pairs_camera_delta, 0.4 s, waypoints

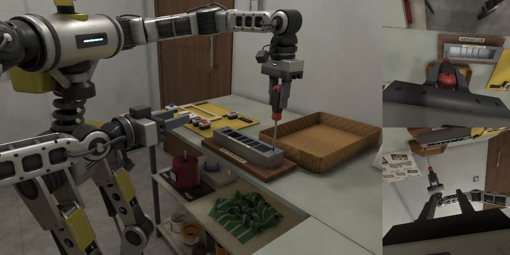R -35 -25 645, 74 -26 62, -67 -22 71, 48. L 244 -72 765, 3 93 37, -41 -33 85, 33. Base. Camera 1246, -2 -93 -37

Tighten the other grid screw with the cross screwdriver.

R: position x=+1 y=+0 z=+0 rotation rx=+0.0 ry=+0.0 rz=+0.1 | L: position x=+0 y=-3 z=-1 rotation rx=+0.6 ry=+11.2 rz=+4.6 grip=-33 | base forward=+0 left=+0 turn_left=+0.0
